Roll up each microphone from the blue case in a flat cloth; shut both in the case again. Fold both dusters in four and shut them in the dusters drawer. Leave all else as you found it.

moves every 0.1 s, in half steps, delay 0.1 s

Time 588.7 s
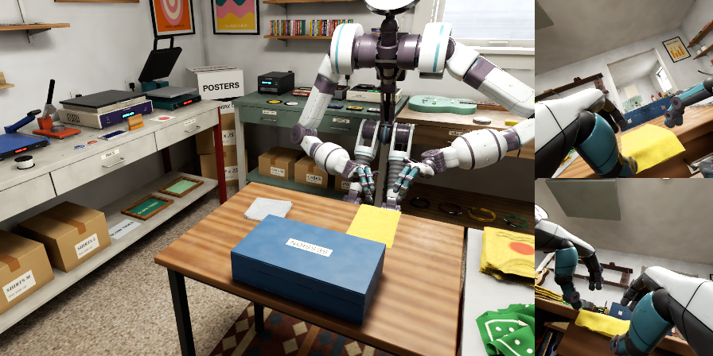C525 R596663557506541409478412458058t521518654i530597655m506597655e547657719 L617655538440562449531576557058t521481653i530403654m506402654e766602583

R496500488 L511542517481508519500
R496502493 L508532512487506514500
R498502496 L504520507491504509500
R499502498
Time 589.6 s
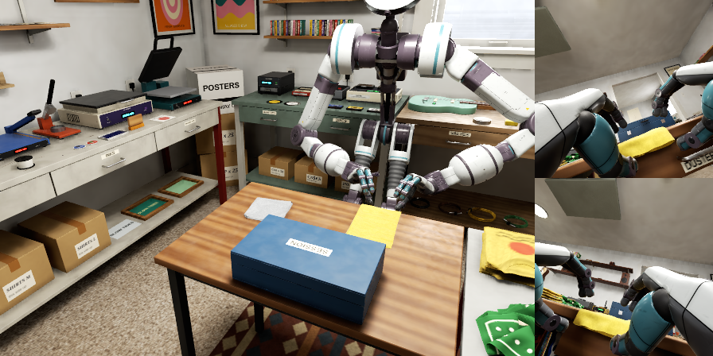C525 R595663554506541409478412458058t521518654i530597655m506597655e547658717 L619664542429544445522588542058t521481653i530403654m506402654e764610588

R492506484 L494506483
R488510477 L490510476
R486512469 L486512469
R484512465 L484512465
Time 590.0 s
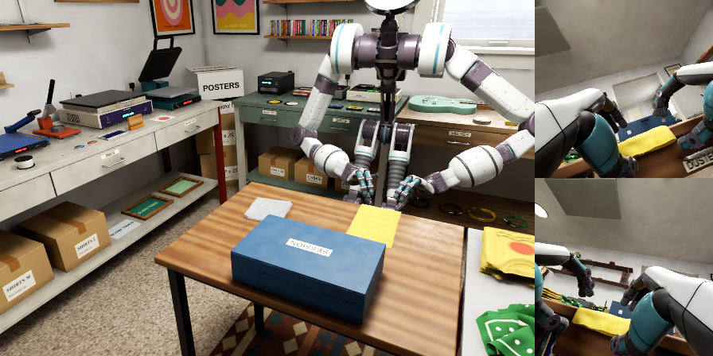C525 R594664551506541409478412458058t521518654i530597655m506597655e547658715 L618665539429544445522588542058t521481653i530403654m506402654e762611587

R483512468 L487512466e481508485
R484510472 L490510472
R490508480 L492508480497500499500
R493504486 L493504486
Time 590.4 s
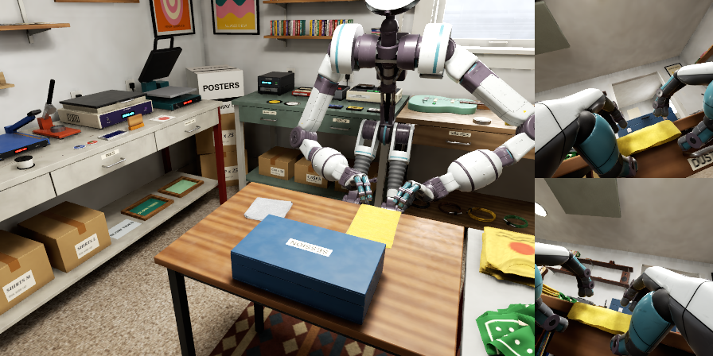C525 R591667545506541409478412458058t521518654i530597655m506597655e546658709 L615667533429544445522588542058t521481653i530403654m506402654e759613585

R490502480 L490502480500500500500
R483500471 L484500470
R482500464 L482498464
R483498466 L483498468
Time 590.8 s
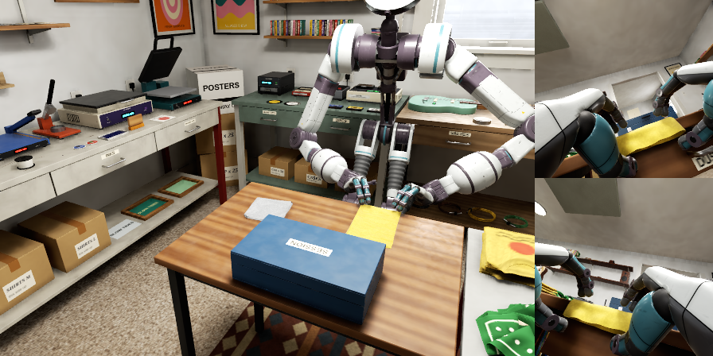C525 R589667541506541409478412459058t521518654i530597655m506597655e545658705 L613667528429544444522588542058t521481653i530403654m506402654e757614584

R490492480 L490494480
R498490496 L497490495
R505488509 L505486509
R506486512 L507486514
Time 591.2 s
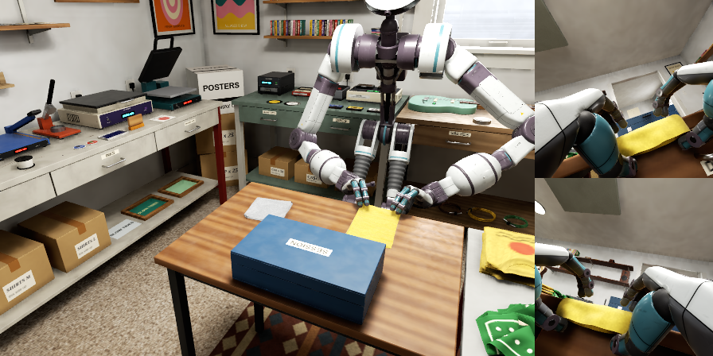C525 R586666536506541409479412458058t521518654i530597655m506597655e545658702 L610667524429544445522588542058t521481653i530403654m506402654e755615582

R507486514 L507486514
R506484512 L506484511
R505480509 L505478509
R504476507t500501500 L504476507
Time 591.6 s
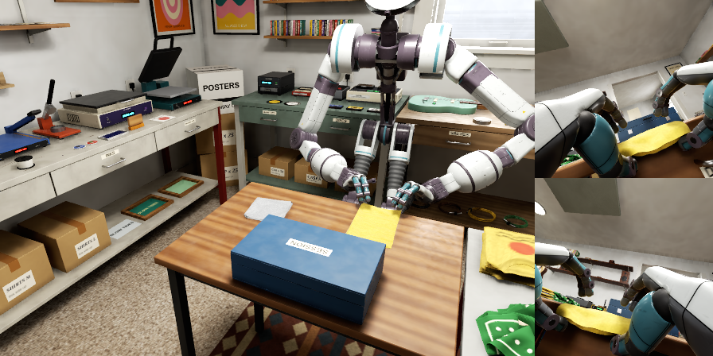C525 R588663539506542409478412458059t521518654i530597655m506597655e546659704 L612663526429544445522588542058t521481653i530403654m506402654e757613583

R505474504 L503476505
R503478505 L502478504
R502484504 L501486502
L501494502
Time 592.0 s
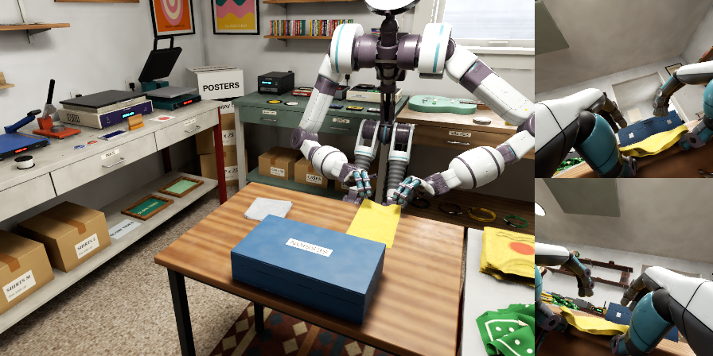C525 R589659540506541409479412458058t521519654i530597655m506597655e547659706 L612659528429544444522588542058t521481653i530403654m506402654e759611583

hold
hold
hold
hold
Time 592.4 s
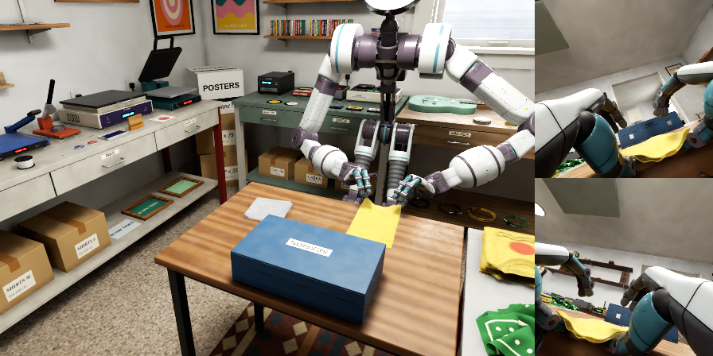C525 R588658540506541409478412458058t521519654i530597655m506597655e547659706 L612658528429544444522588542058t521481653i530403654m506402654e760610583

hold
R500502500t500504500i500496500m500496500 Lt500496500i500503500m500503500
R500504500t500505500i500495500m500495500 L500502500t500494500i500505500m500505500
R501504502t500505500i500495500m500495500 L501504502m500505500
R501504502t500505500i500495500m500495500 L502504504t500495500i500504500m500505500
R502504504t500505500i500495500m500495500 L502504504t500496500i500504500m500505500
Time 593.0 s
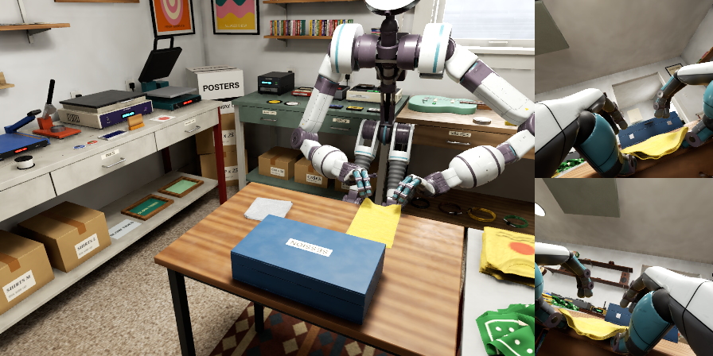C525 R589658540506541409479412458049t521523654i530592655m506592655e547659706 L612658528429544445522588542049t521476654i530407654m506407654e759610583

R501504502t500505500i500495500m500495500 L502504504t500496500i500504500m500505500
R502504504t500505500i500495500m500495500 L501506502t500496500i500504500m500505500
R501504502t500505500i500495500m500495500 L501504502t500495500i500504500m500505500e497498495
R502506504t500505500i500495500m500495500 L502504504t500495499i500504500m500505500
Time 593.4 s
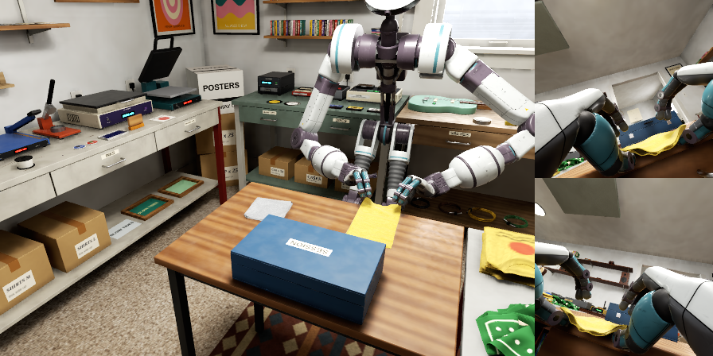C525 R589659541506541409478412458037t522529654i530586655m506586655e547659707 L613659529429544444522588542039t522472654i530412654m506413654e760611584

Rt500506500i500495500m500495500 L502502504t500495499i500504500m500505500
R502504504t500506500i500495500m500495500 L502504504t500496500i500504500m500505500
R502504504t500506500i500495500m500495500 L501504502i500504500m500505500
R502506504t500506500i500495500m500494500 L501504502t499497500i500504500m500505500
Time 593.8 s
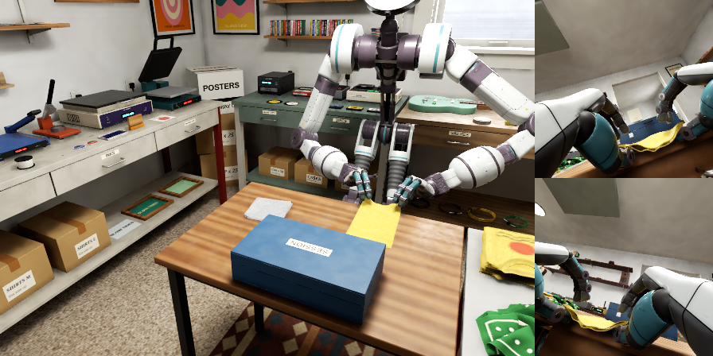C525 R589660541506541409478412458023t522536654i530579655m506580655e547659707 L613660529429544444522588542027t522466653i530417654m506420654e759610583

R503504501t500506500i500495500m500494500 L499504503t499496500i500504500m500505500
R503504501t500506500i500494500m500494500 L502504504t500496500i500504500m500505500
R502504504t499506500i500494500m500494500 L502504504t500496500i500504500m500505500
R502504504t499506500i500494500m500494500 L502504504t500496500i500504500m500505500
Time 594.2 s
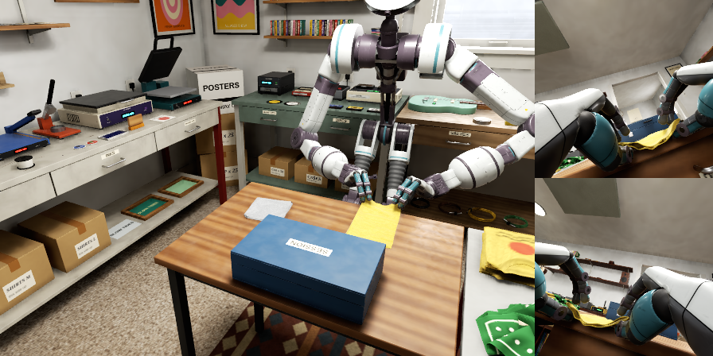C525 R589661542506541409478412458009t522543654i530573655m506572655e547659707 L613661530429544445522588542017t521462653i530422654m506426654e759611583

R502504504t500507500i500494500m500494500 Lt500496500i500504500m500505500
R501504502t500507499i500494499m500494499 L502504504t500496500i500505500m500505500
R501504502t500508499i500493499m500494499 L502504504t500495500i500505500m500505500
R502504504t501509497i500494498m500498499 L502506504t500495500i500505500m500505500
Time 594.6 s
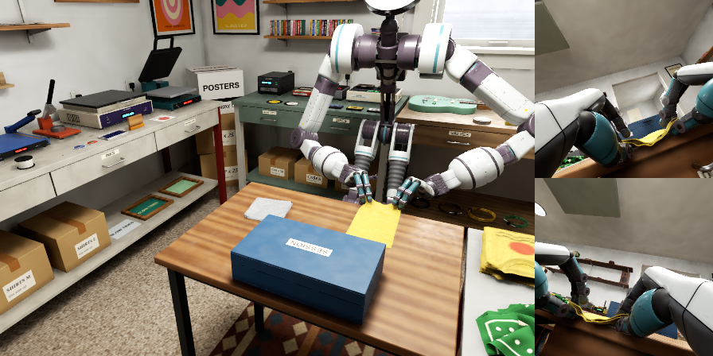C525 R590662542506541409478412458000t521548654i530567655m506565655e547659708 L613661530429544444522588542007t522457653i530427655m506433655e759611584

R502504504t502519493i499488495m500495497 L501504502t500495500i500505500m500505500
Rt503528489i499482492m501492495 Lt500495500i500505500
Rt503529489m501491496 Lt500494500i500506500
Rm501491496 Lt500493499i500507499m500503499
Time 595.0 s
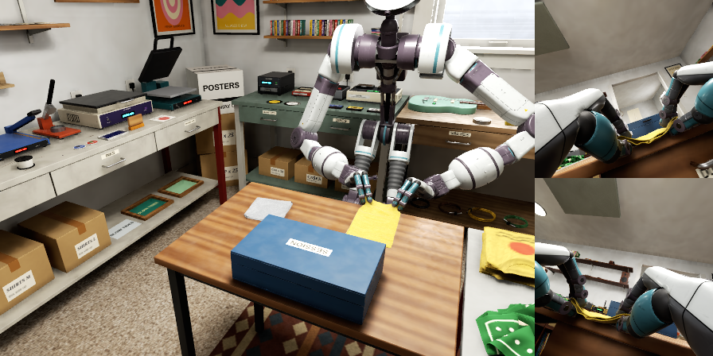C525 R590662543506541409478412458000t521549654i530567655m506564655e547659708 L614662531429544444522588542000t522453654i530433655m506437655e759611584

Lt500491497i500506498m500504498
Lt501481493i499512495m500507496
Lt502473490i499517493m501510495
Lt503471489i499519492
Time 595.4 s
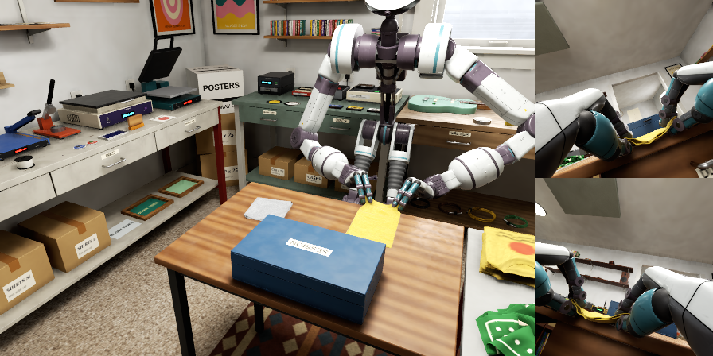C525 R590662543506541409479412458000t522549654i532567655m506564655e546659708 L614662531429544444522588542000t522452654i530434656m506438655e759611584

hold
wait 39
R499496498502500499500 L500496500502500499500
R499490498505500497500 L499490498504500498500
R497478495511502494500 L497478495509500495500
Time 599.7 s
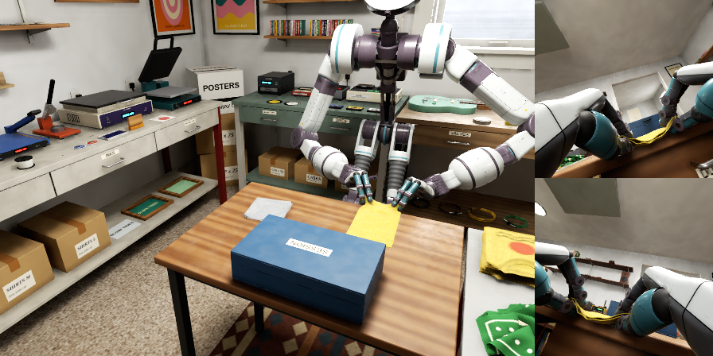C525 R590662543506542409478412458000t522550654i532567656m506564655e547659708 L614662531429544445522588542000t523451654i532434656m506438655e760611584

R496468493516502492500i497481492 L495468491514500493500m500509495
R493456486520500490500e484494481 L494458485520500490500
R491452482521500489500e439478460 L493456481523500488500
R489454479523500488500e416468442 L489456479523500488500
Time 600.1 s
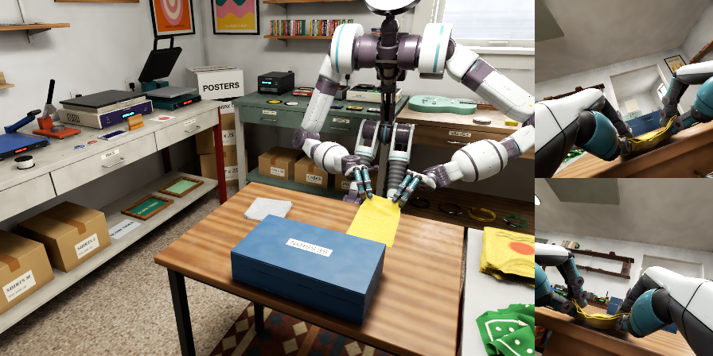C525 R589655541508551415473419448000t521550654i530567656m506563654e549660708 L613656529432554450526582551000t523451654i532434656m505439655e762606582

R489460479525500487500 L488458477523500488500
R487460475525500487500 L487458475523500488500
R486458473523500488500 L486458473525500487500
R485462472523498488500 L485464472525500487500
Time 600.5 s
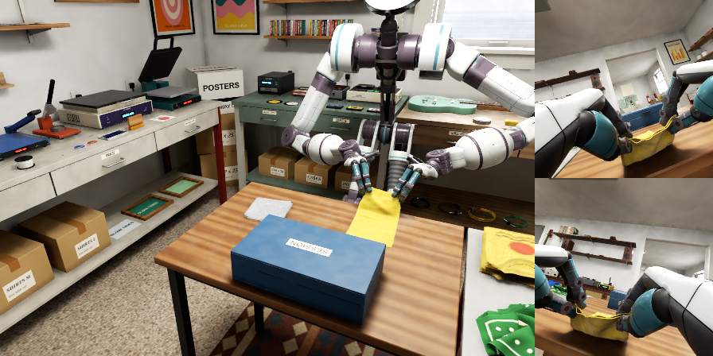C525 R587648537513564424466431436000t521550654i530567656m506563654e534654696 L611648524437566460532570564000t523451654i532434656m505439655e763599578

R483466468525498487500 L483466468525500487500e490452458
R482468464525500487500 L484470465522500486500
R479470464525500487500e456458428 L483472462522500486500
R481474463523500488500e460458431 L483476462525500487500
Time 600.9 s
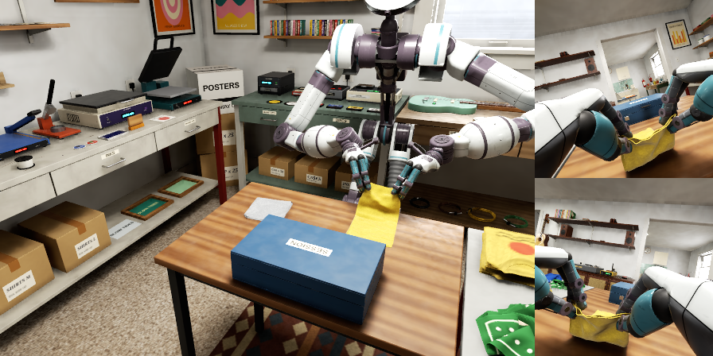C525 R584642531519574435461445426000t521550654i530567656m506563654e524646682 L608642518443577471538556574000t523451654i532434656m505440654e761590570

R478476462523500488500 L480478461525500487500
R479484459525500487500 L480484461525500487500
R476486458525500487500 L479486459523500488500
R478488457523500488500 L480488456523500488500
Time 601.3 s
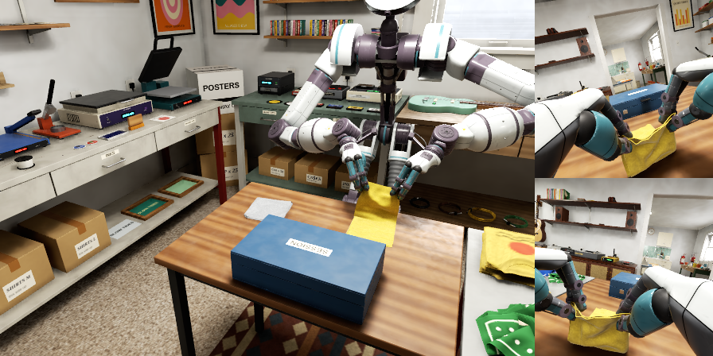C525 R580638523526581448457461418000t521550654i530567656m506563654e518639669 L604638511450585485542539582000t523451654i532434656m505440654e756583562

R476490458523500488500 L478494457522500486500e460462458
R477494456523500488500 L480496456522500486500
R477498456521500489500e487462444 L477500456523500488500
R478506457521500489500e491466448 L480506456523500488500
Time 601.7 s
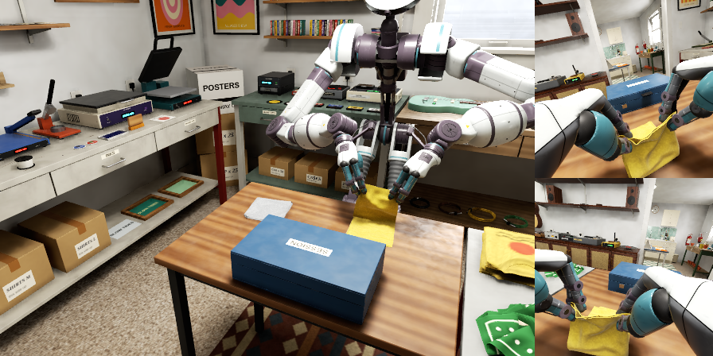C525 R576637515533586461455478413000t521550654i530567656m506563654e515632657 L600637503457590499545523587000t523451654i532434656m505440654e748576554

R476508458521500489500 L478506457523500488500
R477510460523500488500 L478510457523500488500
R479514459523500488500 L479516459523500488500
R480518461521500489500 L480520461520500487500
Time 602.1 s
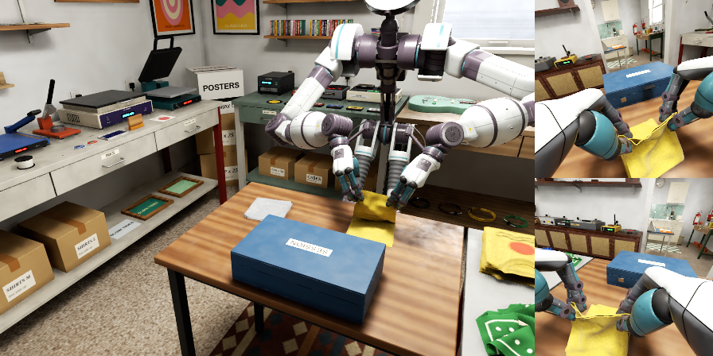C525 R572639507540588475454496411000t521550654i530567656m506563654e514626647 L596639495464592514546505589000t523451654i532434656m505440654e738572547

R480522461521500489500 L481520463520500487500e442486471
R482524464521500489500 L482526464520500487500
R481528467521500489500 L482528464521500489500
R483532471521500489500 L483534468523500488500
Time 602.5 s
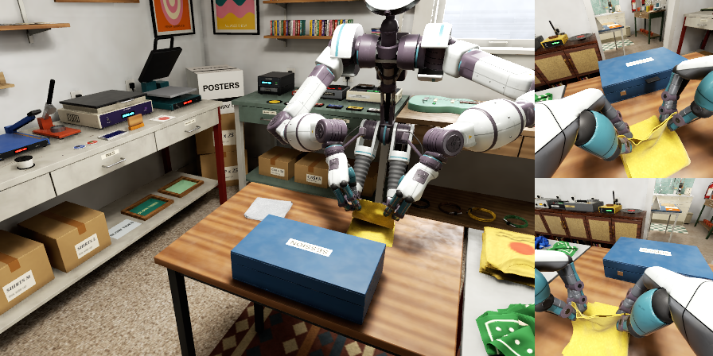C525 R569644500547588489455513412000t521550654i530567656m506563654e517621638 L592644488472592528546488588000t523451654i532434656m505440654e727570541

R483536471521500489500 L484534470521500489500
R487532475520500490500 L487532475520500490500
R490530480516500492500 L491532482515498490500
R494520488512502494500 L495522487512498492500
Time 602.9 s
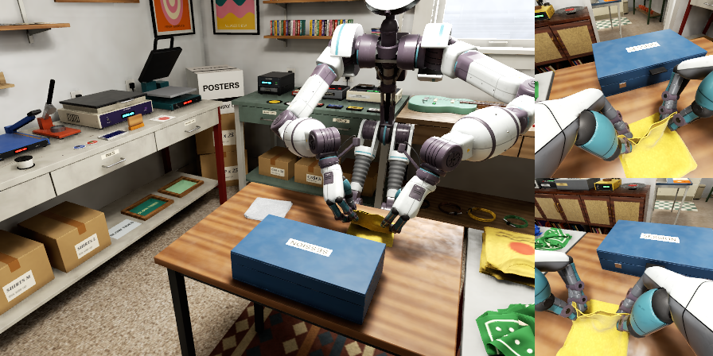C525 R566651496554584502457529415000t521550654i530567656m506563654e521618629 L590651483478588542545471585000t523451654i532434656m505440654e715572537

R496514493508502498500 L496512493506500495500
hold
L500502500
R498500501500500500500
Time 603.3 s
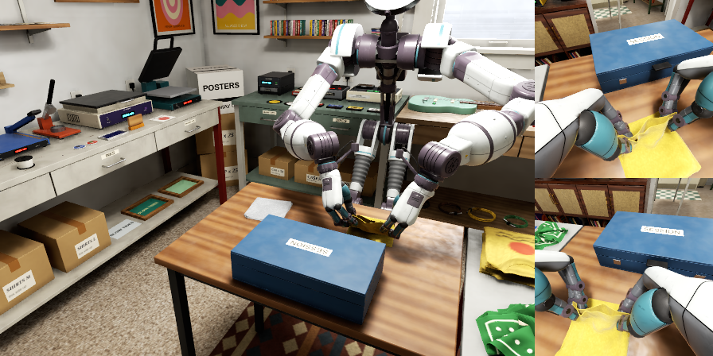C525 R565653494555583506457534416000t521550654i530567656m506563654e523616626 L589653482481587545543466583000t523451654i532434656m505440654e709574536

hold
hold
hold
R499502498 L500502500
R499506498 L499506498
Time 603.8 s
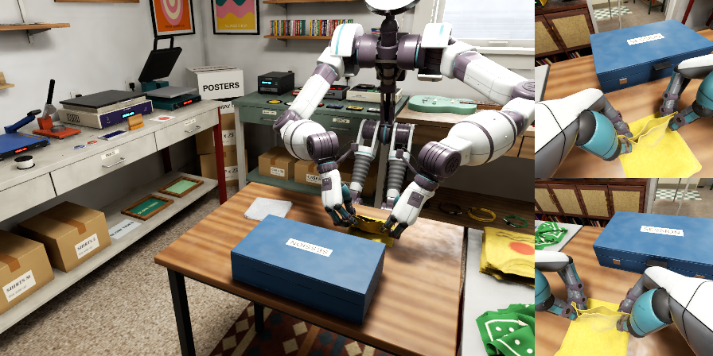C525 R565653494555583506457534416000t521550654i530567656m506563654e523616626 L589653482481587545543466584000t523451654i532434656m505440654e710574536

R498512496498500501500 L498512496498500501500
R497518495496500502500 L497514495
R496520493496500502500 L497516495496500502500
R496518493496500500500 L497516495e497502499
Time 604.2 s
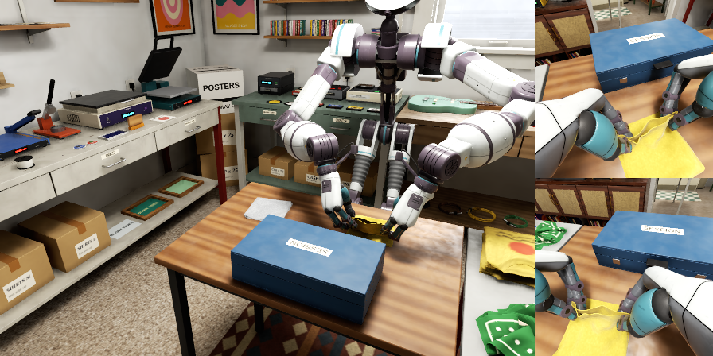C525 R565655494555583505457533416000t521550654i530567656m506563654e524617626 L589655481481588544543467584000t523451654i532434656m505440654e709575537

R497514495e497500504 L499514498
R498510496e496498502 L499508498498500501500
hold
hold
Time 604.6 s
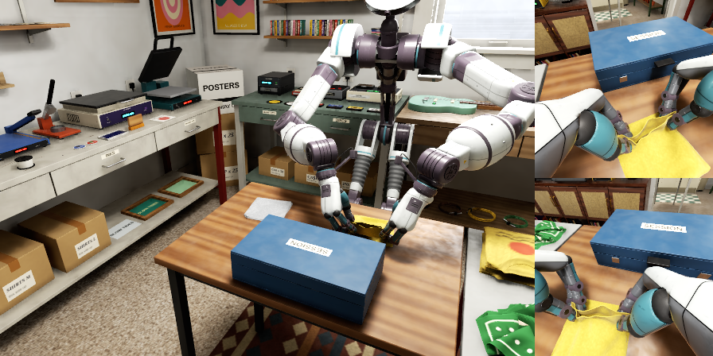C525 R564658492555584503457531415000t521550654i530567656m506563654e524617626 L588657481480588543544469584000t523451654i532434656m505440654e708575537

hold
hold
hold
R499500498499502503500t503524491i499483494m500495497 L501500497t501477491i497516494m501505497
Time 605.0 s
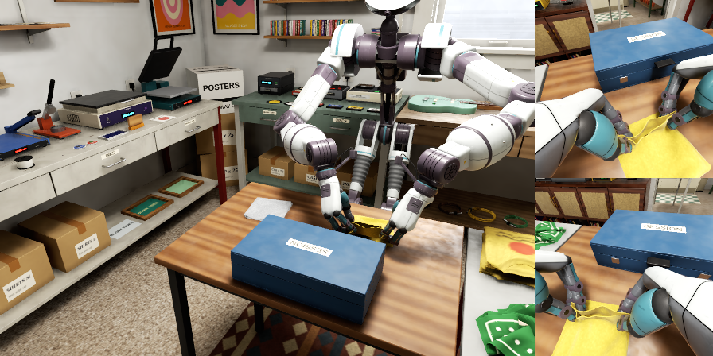C525 R564658492555584503457531415000t521550654i530567656m506563654e524617626 L588657480480588543544469584000t523451654i532434656m505440654e708575537

R499498498t501509496i499496497m500504499 L500500496t500491496i498503497m500495499
R498498496t500491499i500512500m500515500 L499498494t499508499i498490499m500482501
R497498495t500485499i500514499m500515500 L497498495t499514500i499483501m500482501
R496498493t501482500i500514499m500514501 L496498493t500517500i499486499m500485500
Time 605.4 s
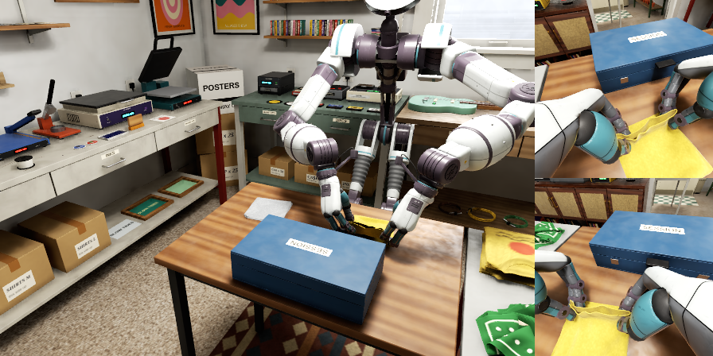C525 R564658492554584502456531416005t521547653i530573655m506572654e524617626 L588657480480588543544469584005t521453653i530428655m505428655e708575536

R496498493t500491500i500506499m500507500 L495500494t500510500i500494499m500494499
R496500493i500501500m500503500 L496500493t500503500m500498500
R496500493 L496500493
R496498493 L495498491
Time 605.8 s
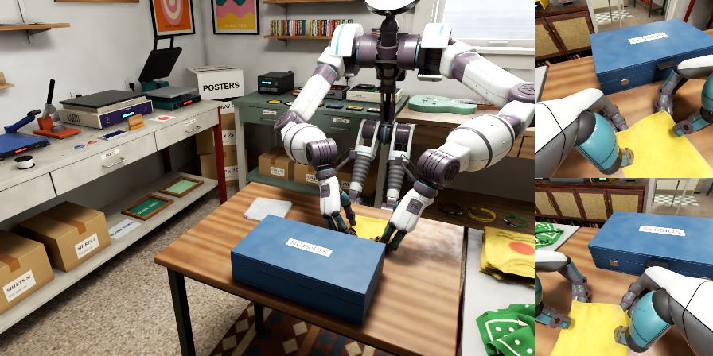C525 R563658490554584502456531416027t521534653i530582654m506582654e524617625 L588657478480588543544469584028t521466653i530418654m505418654e707575536

R495498491 L493500490
R493500486 L492500488
R491500482 L493500486
R491498482 L493498481500498500500
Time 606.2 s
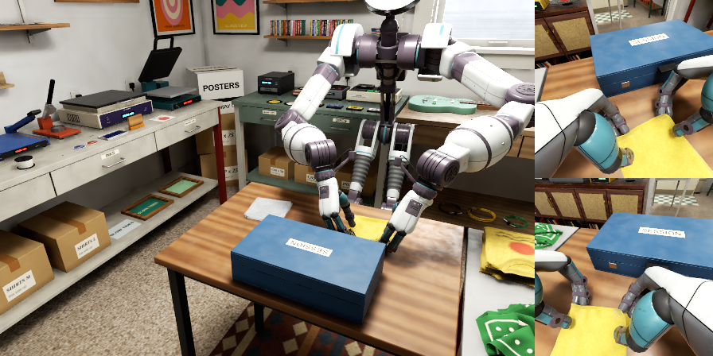C525 R562658488554584502456531416027t521534653i530581654m506582654e525616624 L586657476480588543544469584027t521466653i530418654m505419655e705576536

R491496482 L490498480
R491492482 L489492483
R489486483 L492484484
R494474488 L495474487
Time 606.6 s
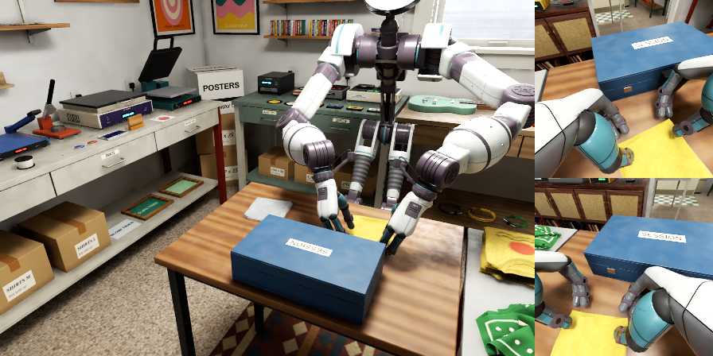C525 R560657484554584503456531416027t521534653i530581654m506582654e526613620 L584656473480588543543469585027t521466653i530418654m505419655e701576535

R496464493 L497466490
R499456494 L497458495e502476495
R498458496 L499458498e504474495
R499472498m500501501 L500474500
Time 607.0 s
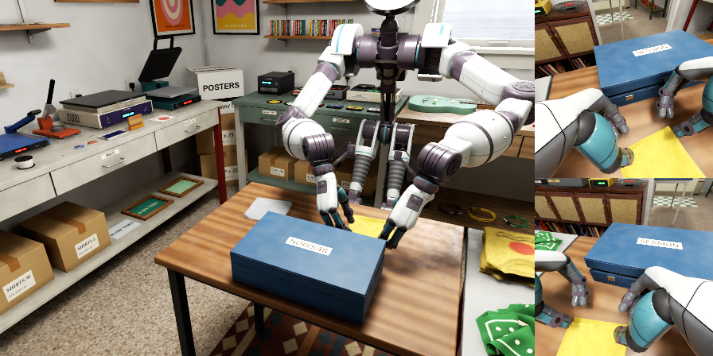C525 R559650483554584502455530416026t521534653i530581654m506581654e526611619 L584649471480588542543469585027t521466653i530418654m505419655e700573535

L500490500
hold
hold
hold
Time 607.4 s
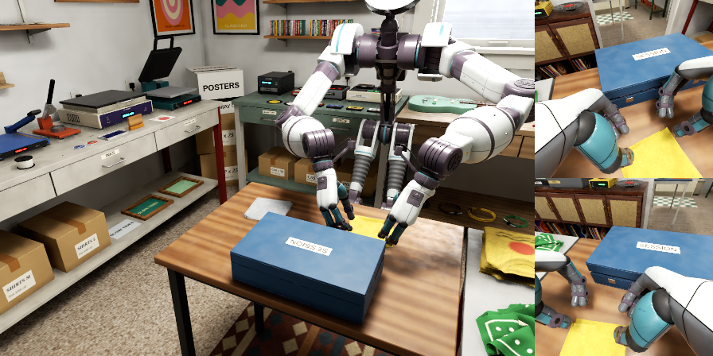C525 R559648483554584502455531416026t521534653i530581654m506580655e526609618 L584647471480588543543469585027t521466653i530418654m505419655e701571534

Rm500502500
hold
R500500500
R500502500
R501506502m500502500
R501508502
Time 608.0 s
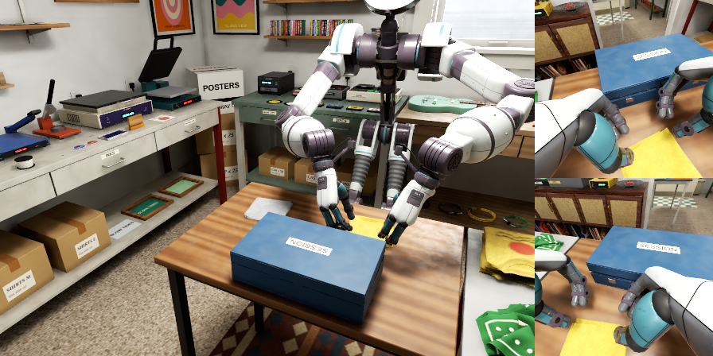C525 R559648483554584502456531416026t521534653i530581654m506581654e525609618 L584646471480588543543469585027t521466653i530418654m505419655e701571534

R501508502m500502500
R501506502
R502508504
R502510504
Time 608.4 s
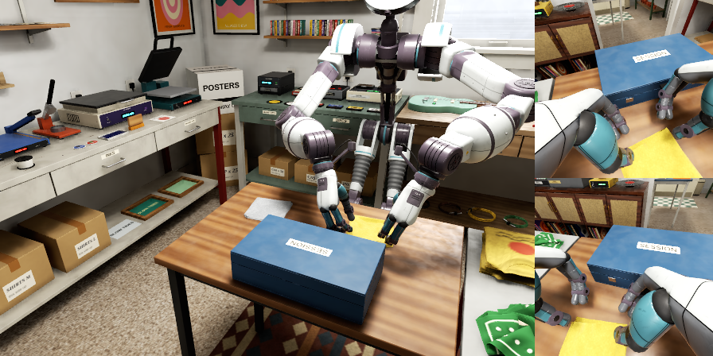C525 R560649484554584502456530416027t521534653i530581654m506582654e526610619 L584646471480588543543469585027t521466653i530418654m505419655e701571534

R503508505m500499500
R504506507
R506502511
R506502515
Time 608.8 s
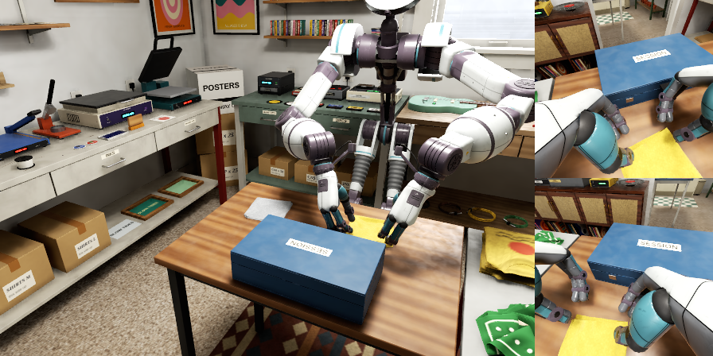C525 R560650485554584502456530416027t521534653i530581654m506582654e525611620 L584647471480588543543469585027t521466653i530418654m505419655e701571534

R506498517
R509494518
R510490515
R509490513
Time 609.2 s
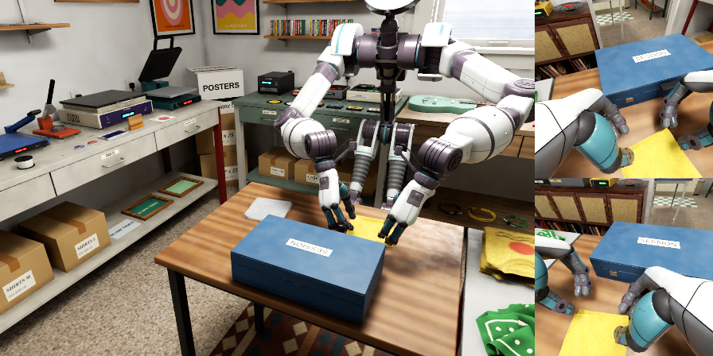C525 R562650488554584502456530416027t521534653i530581654m506582654e524613622 L584647471480588543543469585027t521466653i530418654m505419655e701571534

R505494509
hold
hold
hold
hold
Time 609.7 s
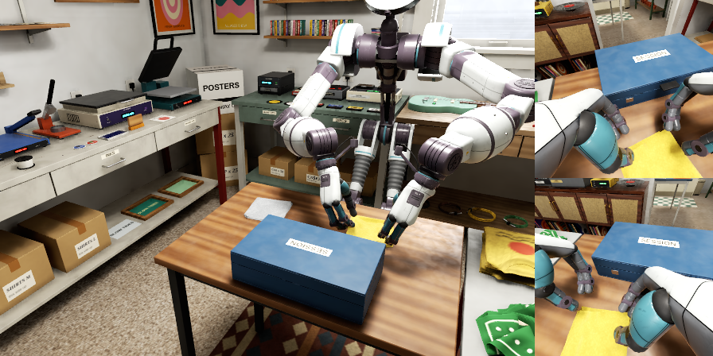C525 R563649490554584502456530416027t521534653i530581654m506582654e523614623 L584647471480588543543469585027t521466653i530418654m505419655e701571534

R502498508496500502500i500501500
R503494519494500505500e481508524
R503488537487500509500e468516543
R506480551481500515500
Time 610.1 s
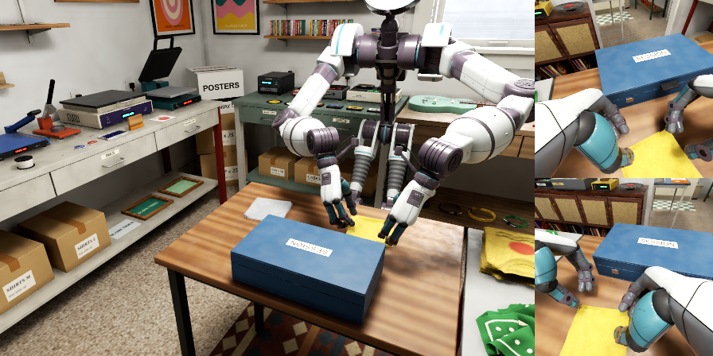C525 R563648492552586500455527415027t521534653i530582654m506582654e522615626 L584647471480588543543469585027t521466653i530418654m505419655e701571534

R509476570475498517500
R512476579472498519500
R512476584470498520500 L500500500
R515478582471498522500
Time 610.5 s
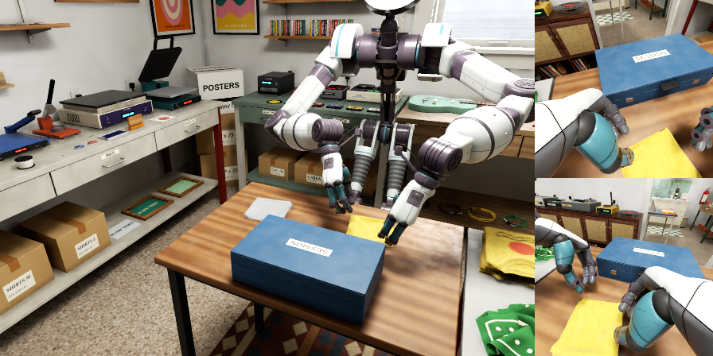C525 R564644505541590484453505412027t521534653i530582654m506582654e514620640 L584646471480588543543469585027t521466653i530418654m505419655e701571534

R515486582473500521500e473526588
R516492579473500521500
R516502579471502522500
R518508578472502524500m500501500
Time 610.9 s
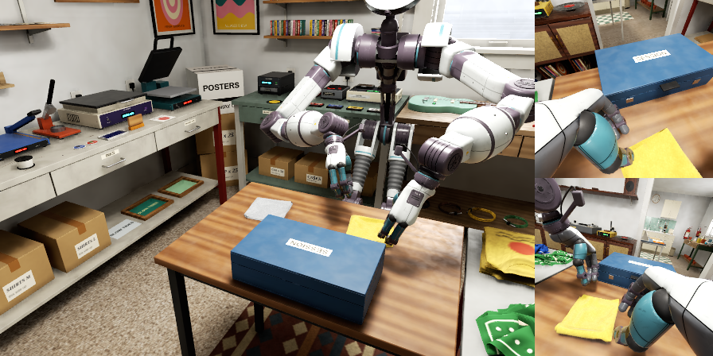C525 R566640520527590465454480413027t521534653i530582654m506582654e509626658 L584646471480588543543469585027t521466653i530418654m505419655e701571534

R521516579473502523500t500499500e508540590
R520520578472504524500e513538590
R522526577472504524500
R521526575472504524500
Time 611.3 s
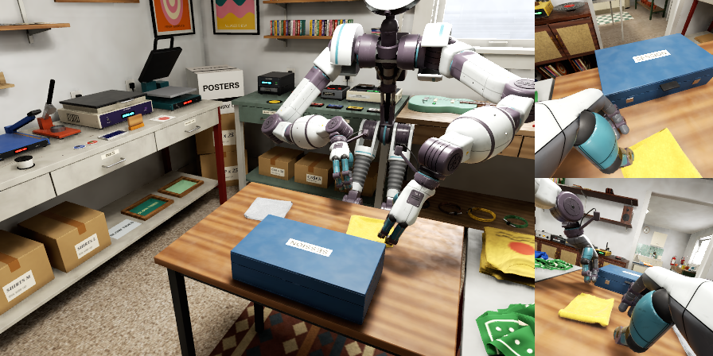C525 R569643536512584447457457421029t521533653i530582654m506583654e510634676 L584647471480588543543469585027t521466653i530418654m505419655e701571534

R521526575472504524500
R521528575472504524500e537536598
R519530571472506524500e539530597
R516532566470506525500e541526592
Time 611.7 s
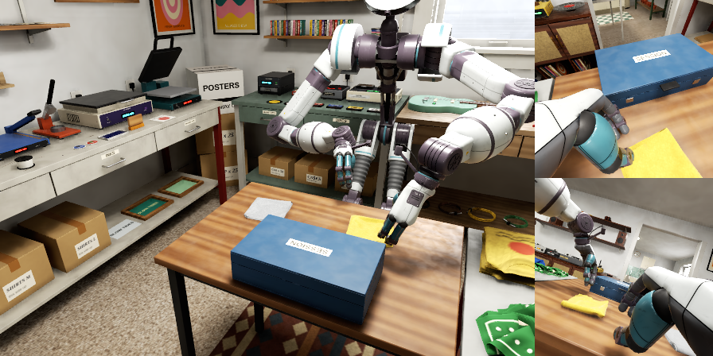C525 R573647550498573432464436432029t521533653i530582654m506583654e516642696 L584646471480588543543469585027t521466653i530418654m505419655e701571534

R514538558469504523500
R511548548469504523500
R506556533470504520500
R505564522470504520500e537516533
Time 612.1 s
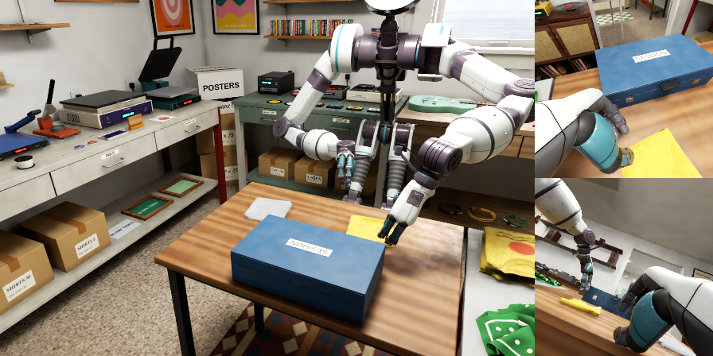C525 R575653560485556418473418449029t521533653i530582654m506583654e524647713 L584646471480588543543469585027t521466653i530418654m505419655e701571534

R502570512467502519500e524514508
R499572507467502519500
R497574504467502519500
R496572502467502519500
